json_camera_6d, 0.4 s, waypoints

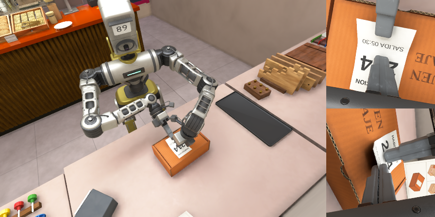R 42 136 866, 52 85 -9, 23 -24 -94, 0. L 77 170 841, -20 55 81, 83 -34 44, 0. Base. Camera 829, -12 -69 -72
{"right": {"position": [0.042, 0.136, 0.866], "rotation": [0.821, -0.473, 0.321, 0.229, -0.243, -0.943], "gripper": 0.000}, "left": {"position": [0.077, 0.170, 0.841], "rotation": [-0.521, -0.759, 0.391, 0.829, -0.341, 0.442], "gripper": 0.000}, "base": [0.000, 0.000, 0.000]}

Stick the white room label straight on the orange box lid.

{"right": {"position": [0.042, 0.136, 0.866], "rotation": [0.820, -0.474, 0.320, 0.228, -0.243, -0.943], "gripper": 0.012}, "left": {"position": [0.078, 0.174, 0.846], "rotation": [-0.522, -0.760, 0.387, 0.829, -0.345, 0.440], "gripper": 0.000}, "base": [0.000, 0.000, 0.000]}
